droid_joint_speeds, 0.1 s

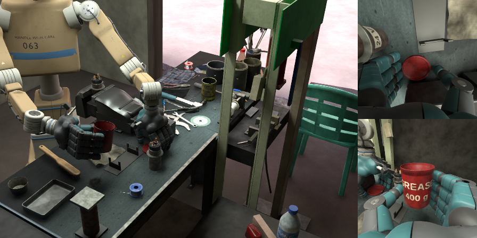R joints 58 -8 37 78 -46 1, 748 219 178, 40 90 -18, 91 -38 15, 69, tips 0 -49 180, 43 46 183, 14 46 183, -14 46 183, -43 46 183. L joints 40 34 64 -148 106 -144, 601 437 27, -2 -2 -100, -78 -62 2, 88, tips 0 59 180, 43 -55 183, 14 -55 183, -14 -55 183, -43 -55 183. Torso joints 498. Camera 2074 192 1094, -82 21 -53, 23 97 2

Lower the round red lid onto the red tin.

[0.02, 0.00, -0.04, 0.02, 0.01, -0.02, 0.65, 0.000, 0.000, 0.000, 0.000, 0.000, 0.000, 0.000, 0.000, 0.000, 0.000, 0.000, 0.000, 0.000, 0.000, 0.000, 0.01, -0.02, -0.06, -0.02, -0.04, -0.02, 0.44, 0.000, 0.000, 0.000, 0.000, 0.000, 0.000, 0.000, 0.000, 0.000, 0.000, 0.000, 0.000, 0.000, 0.000, 0.000, 0.000]
